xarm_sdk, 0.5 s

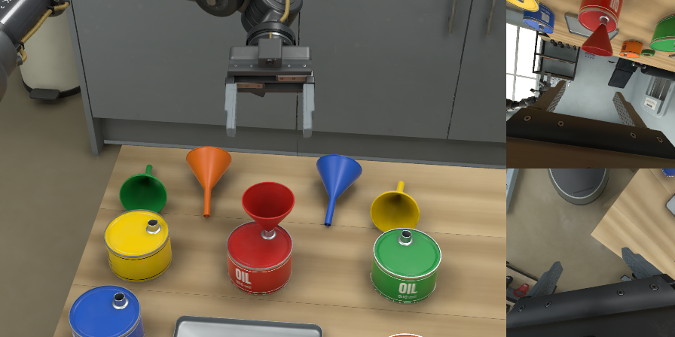R 457 4 257, 0 0 -100, 0 100 0, 110. L 293 609 198, 68 -68 -25, 71 71 0, 88. Camera 910 14 889, -55 50 -67, 68 73 -1
right.set_servo_cartesian([457.0, 4.0, 257.4, -179.9, 0.0, 179.9])
right.set_gripper_position(850)
left.set_servo_cartesian([293.4, 608.8, 198.1, 179.2, 75.3, 134.2])
left.set_gripper_position(678)

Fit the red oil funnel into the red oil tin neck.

finish()
